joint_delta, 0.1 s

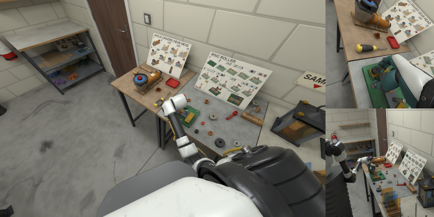R joints 10 3 96 -8 -71 18, 502 -277 53, 0 0 -100, 95 -31 0, 34, tips 15 23 124, 25 77 126, 6 67 124, -10 40 66, -21 39 59. Torso joints 456. Base. Head -22 52. Camera 62 -31 701, 57 -23 -79, -38 -93 0

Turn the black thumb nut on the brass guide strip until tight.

R533474455472508501495t500500500i497490498m500501500r500501500l501500499 B500500500
